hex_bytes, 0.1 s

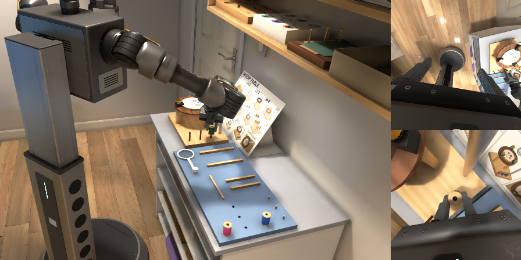R 118 849 1490, 7 94 34, 98 0 -19, 29. L -412 431 1725, 0 100 0, 99 0 -13, 110. Base. Camera 930, 2 50 87, 100 -5 0

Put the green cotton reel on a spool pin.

7E780084B800800800FCC800800800800800800000800800800
